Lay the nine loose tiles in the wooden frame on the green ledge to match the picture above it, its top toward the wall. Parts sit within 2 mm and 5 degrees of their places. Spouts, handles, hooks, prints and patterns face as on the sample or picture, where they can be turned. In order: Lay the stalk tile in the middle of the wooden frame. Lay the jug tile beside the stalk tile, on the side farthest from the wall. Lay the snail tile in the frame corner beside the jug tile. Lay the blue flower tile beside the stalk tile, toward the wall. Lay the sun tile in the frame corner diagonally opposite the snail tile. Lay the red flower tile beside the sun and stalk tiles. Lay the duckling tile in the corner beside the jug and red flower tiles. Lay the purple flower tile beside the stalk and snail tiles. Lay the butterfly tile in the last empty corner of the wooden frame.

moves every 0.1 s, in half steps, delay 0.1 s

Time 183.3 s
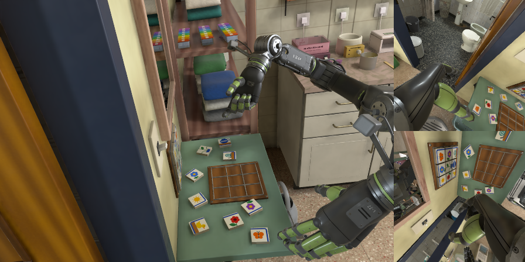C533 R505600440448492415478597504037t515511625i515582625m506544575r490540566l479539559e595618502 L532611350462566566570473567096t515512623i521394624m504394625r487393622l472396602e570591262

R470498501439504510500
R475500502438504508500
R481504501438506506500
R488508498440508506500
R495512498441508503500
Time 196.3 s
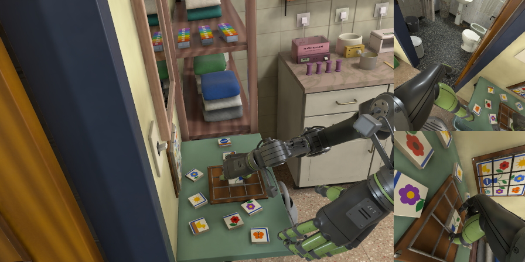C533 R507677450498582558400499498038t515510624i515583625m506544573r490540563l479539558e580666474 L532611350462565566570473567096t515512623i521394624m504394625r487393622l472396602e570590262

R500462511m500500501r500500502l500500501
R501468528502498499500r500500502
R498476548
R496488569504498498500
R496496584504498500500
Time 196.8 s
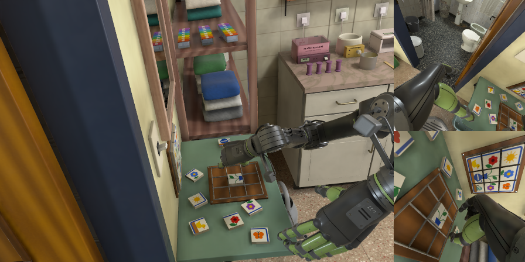C533 R506669458498581559400499497038t515511624i515583625m506544574r490540566l479539560e579662478 L532611350462565566570473567096t515512623i521394624m504394625r487393622l472396602e570590262

R494496591504496500500
R494496591504496500500e551456550
R494498591505496502500e548458543
R494498591505496502500
R494498591504498500500
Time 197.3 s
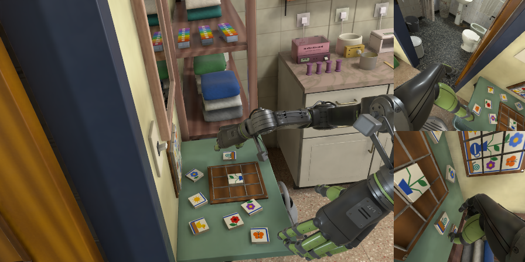C533 R504669484495578562400499493038t515511624i515583625m506544574r490540566l479539560e592652491 L532611350462565566570473567096t515512623i521394624m504394625r487393622l472396602e570590262

R495498587504498500500
R495504578504496500500
R496512562
R498520542503498501500
R501522523
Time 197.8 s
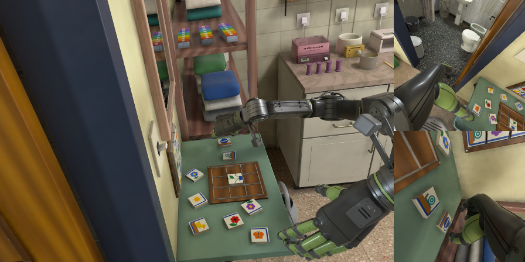C533 R502671506494576564400499491038t515511624i515583625m506544574r490540566l479539560e601646496 L532611350462565566570473567096t515512623i521394624m504394625r487393622l472396602e570591262

R501518508
R502512499
hold
hold
hold
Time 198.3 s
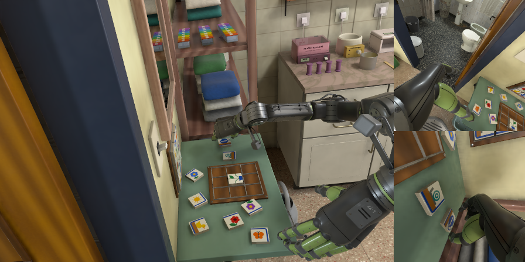C533 R502675508493576565400499491038t515511624i515583625m506544574r490540566l479539560e602648495 L532611350462565566570473567096t515512623i521394624m504394625r487393622l472396602e570591262

R503504497
R503514497500502500500
R502518499
R502514499
R504510498
R504508498
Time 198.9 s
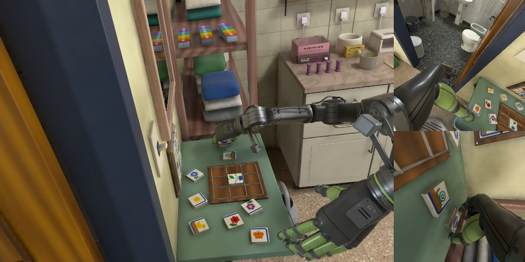C533 R502679508494576565400499492038t515511624i515583625m506544574r490540566l479539560e603650494 L532611350462566566570473567096t515512623i521394624m504394625r487393622l472396602e570591262

hold
R501498497
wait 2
Rt500504500i500495500
hold
Rt500504500i500495500
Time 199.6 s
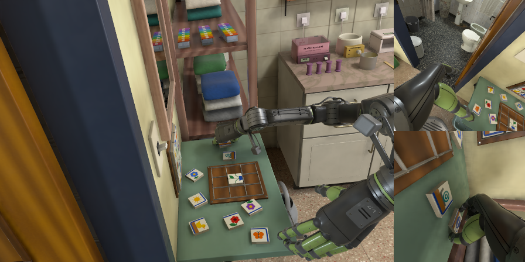C533 R502680508494576565400499492037t515511624i515582625m506544574r490540566l479539560e603651494 L532611350462565566570473567096t515512623i521394624m504394625r487393622l472396602e570591262

Rt500504500i500495500
Ri500495500
Rt500504500i500495500
Rt501501500i501498500
Rt501505499i501494499m500500499r500501499l500500499
Rt501510498i501490498m500500497r500500497l501500497
hold
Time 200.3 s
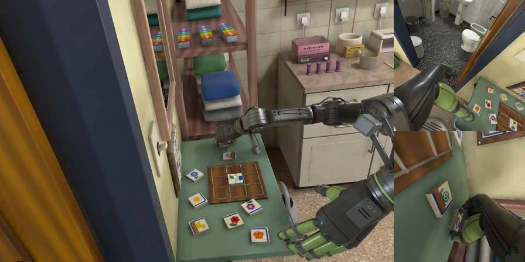C533 R502680508494576565400499492028t515516624i515575625m506544574r490540565l478539559e603651494 L532611350462565566570473567096t515512623i521394624m504394625r487393622l472396602e570591262

R502496499t501511499i501490499m500500497r500500497
R502486499m500500497r500500497l501500498
R502474499m500500497l501500498
R503462497t500510499i501489498m500500497r500500497l500500498
R503454492502496499500m500500497r500500497l500500498
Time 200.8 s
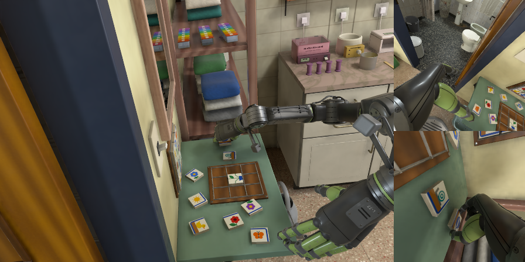C533 R502677508494576565400499492027t515517624i515575626m506544569r490540561l479539555e603650494 L532611350462566566570473567096t515512623i521394624m504394625r487393622l472396602e570591262

R509456481502488499500
R516466465500476500500m500500497r500501497l500501498
R522480450500462500500
R527490435500450500500
R533496428498444501500m500501498r499501499l500501499
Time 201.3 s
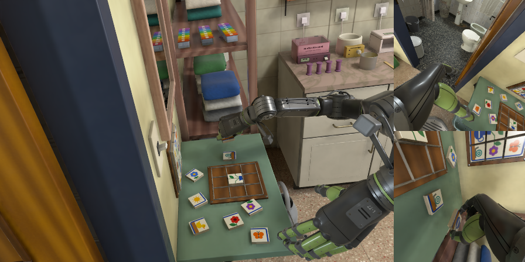C533 R505669499479575562405499469028t515516624i515574625m506544565r491541557l479540552e607646496 L532611350462565566570473567096t515512623i521394624m504394625r487393622l472396602e570591262

R534498425498440501500
R531498424499438498500
R531498424499440498500r500502499l500501499
R531498424500440500500
R530498427500440500500
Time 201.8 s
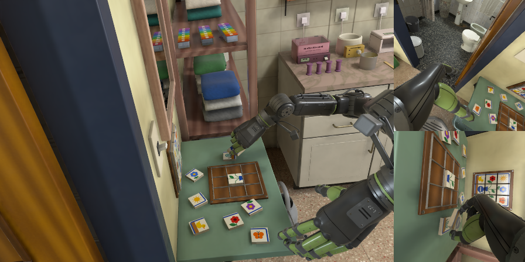C533 R513668478449575542436499423028t515516624i515574625m506545563r490542556l478542551e621646496 L532611350462565566570473567096t515512623i521394624m504394625r487393622l472396602e570591262

R528498428497438499500
R529500429497438499500
R527504435500444500500
R522510443499452498500
R515516457499464498500
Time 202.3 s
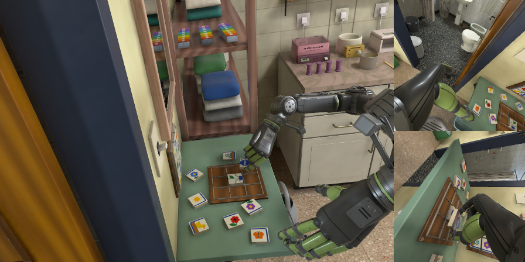C533 R520669458434574509486500401028t515516624i515574625m506545563r490543556l478542551e623644497 L532611350462565566570473567096t515512623i521394624m504394625r487393622l472396602e570591262

R510520472500476500500
R506518484500488500500
R504514494
hold
R502500499
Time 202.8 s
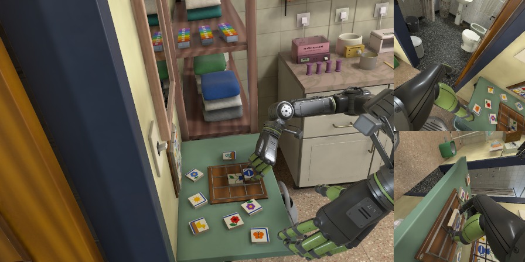C533 R521674453433575499501500400028t515516624i515574625m506545563r490543556l478542551e621644497 L532611350462566566570473567096t515512623i521394624m504394625r487393622l472396602e570591262

hold
hold
R498504496499500498500
R498510496
R500510496
R503510497
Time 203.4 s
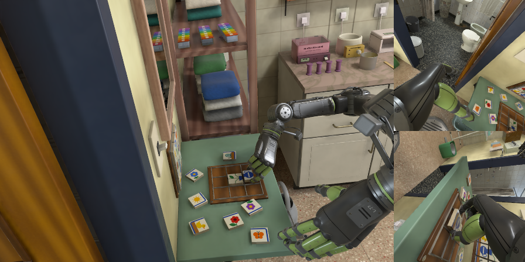C533 R521676452434575499501499400028t515516624i515574625m506545563r490543556l478542551e620644497 L532611350462565566570473567096t515512623i521394624m504394625r487393622l472396602e570591262

R501508497
R502506499
R502502499
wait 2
Rt500505499i501495499
Rt501500500i501500500
Rt500498500i500502500
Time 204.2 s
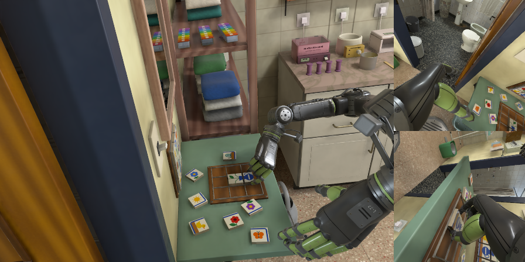C533 R521677452434575499501499400029t514516624i515575625m506545563r490543556l478542551e621645496 L532611350462565566570473567096t515512623i521394624m504394625r487393622l472396602e570591262

Rt500496500i500504500
Rt501493500i500508500m500499503r500499502l500499501
Rt501494500i500508500m500500506r500497503l501498505
Rt500498500i500507500m500500506r500498506l500499503
Rt501500500m500500506r500499504l501498505
R501494497i501500500m500499505l501499504
